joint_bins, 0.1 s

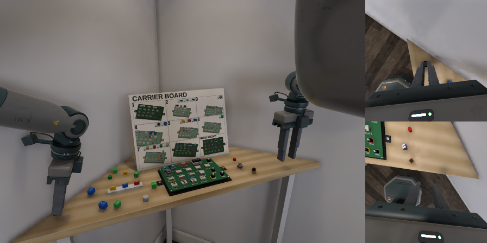R joints 33 52 -59 120 54 -91 58, 444 -284 97, 0 0 -100, 0 -100 0, 40. L joints 59 55 -96 95 -124 72 -41, 530 456 34, 1 27 -96, 100 -3 0, 11. Torso joints 865. Base. Camera -30 287 449, 89 -33 -32, -35 -94 0

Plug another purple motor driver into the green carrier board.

128 128 128 128 128 128 128 79 131 123 133 128 136 141 150 0 128 128 128 128
